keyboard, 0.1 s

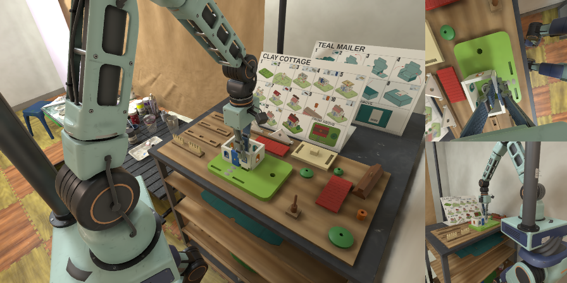R 44 498 578, 0 100 0, -66 0 -75, 8. Base. Camera 598, -7 61 79, 99 11 0

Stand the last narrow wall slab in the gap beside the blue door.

> d1 f2 s1 x8
